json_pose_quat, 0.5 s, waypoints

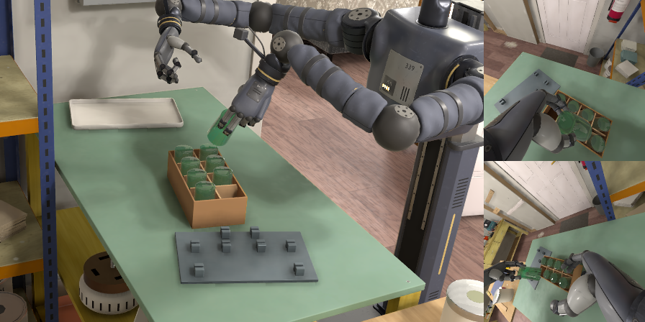R 555 -327 1062, -29 90 -32, 87 10 -49, 64, tips 15 7 125, 24 86 126, 7 86 125, -10 40 66, -21 39 59. L 569 -69 1034, 0 -60 -80, -74 -54 40, 40, tips 15 -18 124, 24 -73 126, 6 -73 125, -10 -43 56, -22 -42 51. Base. Camera 1432 1296 1771, -49 -74 -46, -85 51 9
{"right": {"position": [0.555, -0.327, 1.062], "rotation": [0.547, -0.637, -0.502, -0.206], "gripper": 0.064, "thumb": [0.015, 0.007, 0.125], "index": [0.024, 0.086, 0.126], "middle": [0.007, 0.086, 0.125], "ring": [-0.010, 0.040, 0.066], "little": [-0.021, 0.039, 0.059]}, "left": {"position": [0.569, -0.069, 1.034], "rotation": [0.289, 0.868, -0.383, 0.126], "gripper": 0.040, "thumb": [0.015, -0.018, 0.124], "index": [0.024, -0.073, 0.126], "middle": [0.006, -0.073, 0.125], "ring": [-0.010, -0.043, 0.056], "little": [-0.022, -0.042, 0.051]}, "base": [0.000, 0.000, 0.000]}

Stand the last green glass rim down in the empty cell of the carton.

{"right": {"ring": [-0.010, 0.041, 0.065]}, "left": {"position": [0.586, -0.015, 1.007], "rotation": [0.022, 0.906, -0.423, 0.010], "gripper": 0.025, "thumb": [0.017, -0.039, 0.120], "index": [0.023, -0.061, 0.123], "middle": [0.005, -0.062, 0.122], "ring": [-0.011, -0.042, 0.056], "little": [-0.021, -0.042, 0.051]}}
